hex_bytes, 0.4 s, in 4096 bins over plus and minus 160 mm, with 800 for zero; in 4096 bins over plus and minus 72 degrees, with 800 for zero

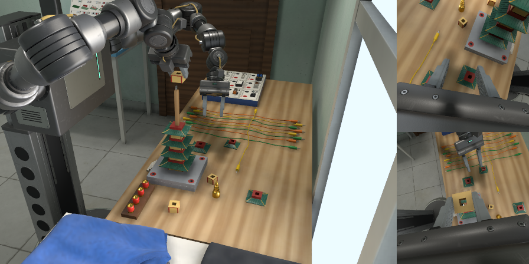R -57 384 1000, 19 78 60, 95 -1 -30, 35. L 60 605 1164, -7 77 -63, -99 0 10, 52. Base. Camera 762, 0 51 86, 100 -1 0

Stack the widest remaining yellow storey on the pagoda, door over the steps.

7F67BB8028178097E2FFF800800800800800800874800800800
